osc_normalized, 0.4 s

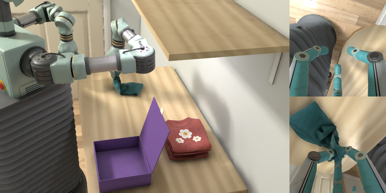R 420 -197 101, -10 6 -99, -83 54 12, 5, tips 0 -9 146, 10 6 147, -9 6 147. L 319 23 95, 0 0 -100, 99 15 0, 50, tips 0 33 147, 28 -17 146, -29 -17 147. Base. Camera -532 -1182 890, 64 53 -56, 66 -75 4

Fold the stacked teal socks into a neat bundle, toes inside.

[0.260, -0.265, -0.088, 0.152, 0.118, -0.196, 0.43, 0.000, 0.000, 0.000, 0.000, 0.000, 0.000, 0.000, 0.000, 0.000, 0.000, 0.000, 0.000, 0.000, 0.000, 0.000, 0.29, 0.000, 0.000, 0.000, 0.000, 0.000, 0.000, 0.000, 0.000, 0.000, 0.000, 0.000, 0.000]
